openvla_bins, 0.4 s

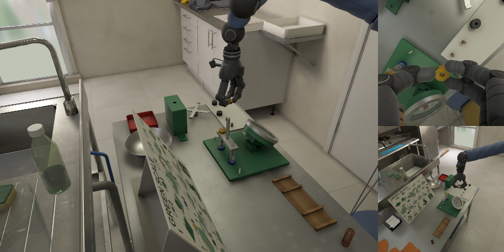R 153 -91 1050, 3 83 55, 59 -46 66, 14, tips 0 -20 158, 15 16 160, -15 17 160. Base. Camera 650, -3 -83 -55

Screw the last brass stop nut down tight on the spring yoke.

125 144 57 129 146 138 0 128 128 128 128 128 128 128 128 128 128 128 128
